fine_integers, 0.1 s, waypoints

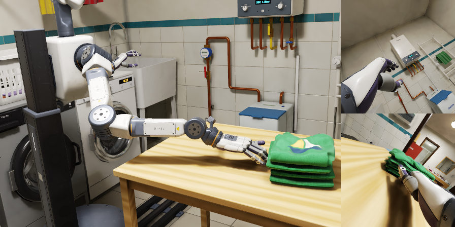R 261 -868 795, 30 -31 -90, 44 -79 42, 0, tips 55 104 74, 22 106 124, 4 100 125, -13 108 121, -32 99 105. L 533 209 1011, 90 -12 -41, -41 6 -91, 45, tips 15 -40 124, 21 -100 126, 4 -100 125, -13 -100 122, -28 -100 105. Base. Camera -602 -1578 1314, 58 76 -28, 78 -62 -7
26064,-86794,79546,26371,7208,2968,0,5531,10372,7419,2156,10619,12402,391,9998,12503,-1274,10847,12077,-3224,9927,10520,53311,20902,101095,-14227,16328,-10544,4525,1486,-3961,12381,2089,-9979,12563,382,-9994,12530,-1285,-10024,12153,-2789,-9982,10468,0,0,0

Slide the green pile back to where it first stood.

26507,-87376,79547,26352,7331,2987,0,5502,10358,7414,2115,10846,12255,386,9979,12504,-1253,11211,12075,-3205,9904,10502,53337,20922,101154,-14226,16329,-10543,4439,1467,-3942,12384,2084,-9992,12560,389,-9942,12517,-1281,-9968,12227,-2789,-9985,10467,0,1,4
